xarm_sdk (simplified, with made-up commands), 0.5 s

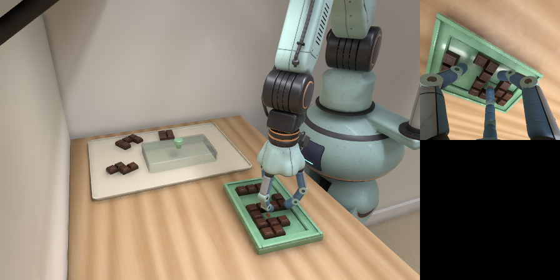R 335 229 38, -2 2 -100, 9 100 2, 52, tips 0 -54 147, 21 12 147, -21 12 147. Base. Camera 670 684 484, -32 -82 -48, -94 35 2
arm.set_servo_cartesian([334.8, 229.3, 38.3, 178.8, -1.4, 175.1])
arm.set_gripper_position(311)
arm.move_thumb(0.0, -53.6, 146.9)
arm.move_index(20.7, 12.0, 146.7)
arm.move_middle(-21.1, 12.5, 146.6)
base.move(0.0, 0.0, 0.0)

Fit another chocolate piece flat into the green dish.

arm.set_servo_cartesian([384.9, 148.6, 96.0, 176.5, 10.0, 182.1])
arm.set_gripper_position(316)
arm.move_thumb(0.0, -53.9, 146.9)
arm.move_index(20.8, 12.0, 146.1)
arm.move_middle(-21.5, 12.6, 146.7)
base.move(-0.2, 0.0, 0.0)
